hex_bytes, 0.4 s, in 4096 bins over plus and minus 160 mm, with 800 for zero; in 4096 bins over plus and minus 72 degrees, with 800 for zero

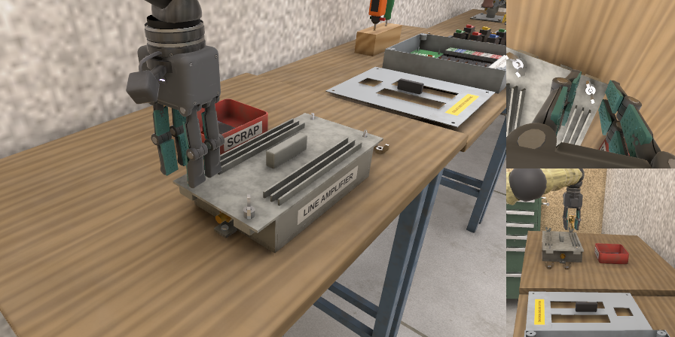R -86 259 441, 0 100 0, -78 0 62, 38. Camera 352, -1 52 85, 100 1 0

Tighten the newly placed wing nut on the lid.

80180581380280160EFFF
